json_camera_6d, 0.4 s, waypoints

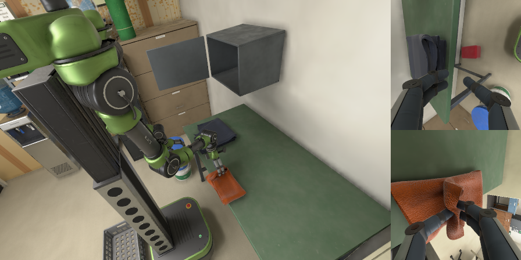R 149 252 1051, 38 92 -6, 14 -12 -98, 3, tips 0 -12 143, 12 6 147, -12 9 148. L -96 130 1256, 77 29 58, -53 79 31, 27, tips 0 22 146, 12 -21 147, -12 -21 146. Base. Camera 935, -18 -76 -63
{"right": {"position": [0.149, 0.252, 1.051], "rotation": [0.915, -0.363, 0.176, 0.140, -0.122, -0.983], "gripper": 0.003, "thumb": [0.000, -0.012, 0.143], "index": [0.012, 0.006, 0.147], "middle": [-0.012, 0.009, 0.148]}, "left": {"position": [-0.096, 0.130, 1.256], "rotation": [0.367, 0.539, -0.758, -0.529, 0.791, 0.307], "gripper": 0.027, "thumb": [0.000, 0.022, 0.146], "index": [0.012, -0.021, 0.147], "middle": [-0.012, -0.021, 0.146]}, "base": [0.000, 0.000, 0.000]}

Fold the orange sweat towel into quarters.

{"right": {"position": [0.146, 0.250, 1.071], "rotation": [0.915, -0.364, 0.176, 0.093, -0.234, -0.968], "gripper": 0.000, "thumb": [0.000, 0.009, 0.132], "index": [0.012, -0.014, 0.136], "middle": [-0.012, -0.014, 0.136]}, "left": {"position": [-0.096, 0.130, 1.256], "rotation": [0.368, 0.539, -0.758, -0.523, 0.794, 0.310], "gripper": 0.027, "thumb": [0.000, 0.024, 0.145], "index": [0.012, -0.021, 0.147], "middle": [-0.012, -0.021, 0.146]}, "base": [0.000, 0.000, 0.000]}
